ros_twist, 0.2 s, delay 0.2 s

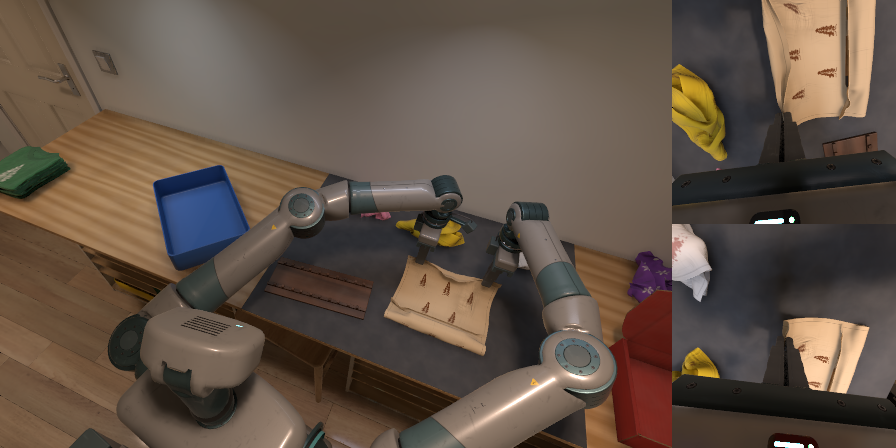R 708 -336 986, 0 0 -100, -99 -15 0, 3. L 679 -149 986, 0 1 -100, -99 -14 0, 3. Base. Camera -1 -242 1820, 59 33 -74, 52 -85 3

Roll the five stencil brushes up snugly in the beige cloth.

right_twist: {linear: {x: -0.088, y: -0.014, z: 0.063}, angular: {x: 0.00, y: 0.00, z: 0.00}}
right_gripper: {position: 0.005}
left_twist: {linear: {x: -0.091, y: -0.017, z: 0.062}, angular: {x: 0.00, y: 0.00, z: 0.00}}
left_gripper: {position: 0.005}
cmd_vel: {linear: {x: 0.000, y: 0.000}, angular: {z: 0.00}}
